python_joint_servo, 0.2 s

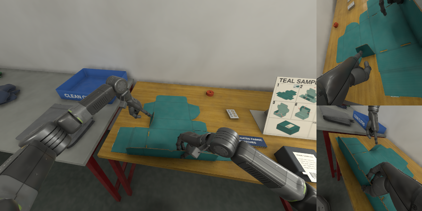R joints 42 38 -54 116 48 -63 30, 416 -49 44, -11 21 -97, 81 59 3, 0, tips 22 30 126, 23 46 119, 6 35 104, -13 104 122, -28 101 104. L joints 65 31 -54 70 68 -83 -37, 572 221 62, -9 32 -94, -42 84 33, 0, tips 31 -81 91, 25 -149 90, 5 -40 64, -10 -38 58, -20 -34 58. Torso joints 269. Base. Head 7 38. Camera 107 12 586, 74 10 -66, 13 -99 -1
right.servo_j([0.732, 0.671, -0.951, 2.031, 0.845, -1.108, 0.516])
right.gripper.move(0.000)
right.move_thumb(0.022, 0.030, 0.126)
right.move_index(0.023, 0.046, 0.119)
right.move_middle(0.006, 0.035, 0.104)
right.move_ring(-0.013, 0.104, 0.122)
right.move_little(-0.028, 0.101, 0.104)
left.servo_j([1.142, 0.548, -0.940, 1.219, 1.192, -1.454, -0.638])
left.gripper.move(0.000)
left.move_thumb(0.031, -0.081, 0.091)
left.move_index(0.025, -0.149, 0.090)
left.move_middle(0.005, -0.040, 0.064)
left.move_ring(-0.010, -0.038, 0.058)
left.move_little(-0.020, -0.034, 0.058)
torso.move(0.269)
base.move(0.000, 0.000, 0.000)
head.move(0.130, 0.666)

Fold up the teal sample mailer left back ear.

right.servo_j([0.725, 0.671, -0.957, 2.024, 0.842, -1.103, 0.510])
right.move_thumb(0.018, 0.054, 0.118)
right.move_index(0.019, 0.036, 0.114)
right.move_middle(0.006, 0.028, 0.097)
right.move_little(-0.028, 0.103, 0.104)
left.servo_j([1.147, 0.492, -0.964, 1.217, 1.157, -1.490, -0.506])
left.move_index(0.030, -0.151, 0.086)
left.move_middle(0.006, -0.039, 0.064)
left.move_ring(-0.010, -0.037, 0.059)
left.move_little(-0.020, -0.037, 0.055)
base.move(0.000, 0.000, -0.001)
